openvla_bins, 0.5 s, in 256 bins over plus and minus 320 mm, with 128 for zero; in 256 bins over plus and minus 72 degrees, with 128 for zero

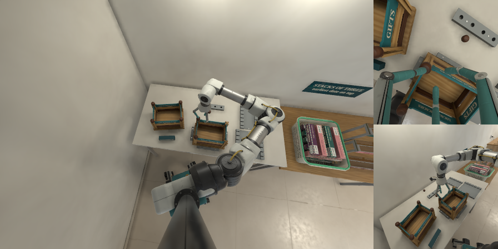R 117 -52 1049, 2 39 92, 99 13 -7, 48, tips 0 -32 201, 26 15 200, -25 15 199. Base. Camera 1133, 0 -38 -92

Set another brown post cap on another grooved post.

128 128 128 128 128 128 67 128 129 128 128 128 128 128 128 128 128 128 128
